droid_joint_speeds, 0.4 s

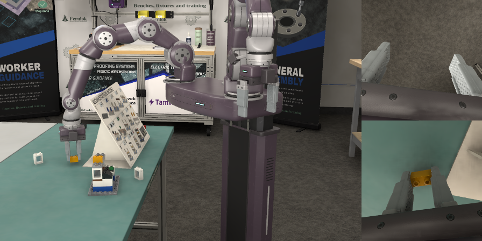R joints 21 53 35 69 -1 23 -94, 459 -341 788, 1 -1 -100, -96 29 -1, 30. L joints 55 -7 24 118 0 45 33, 220 418 1089, 0 1 -100, -100 2 0, 94. Torso joints 756. Base. Camera 1060 1276 1360, -55 -80 -25, -82 57 0

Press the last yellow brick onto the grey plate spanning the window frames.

[-0.47, -0.01, -0.24, -0.17, 0.02, 0.42, 0.62, 0.78, 0.00, 0.00, 0.00, 0.00, 0.00, 0.00, 0.00, 0.00, 0.000, 0.000, 0.000, 0.000]
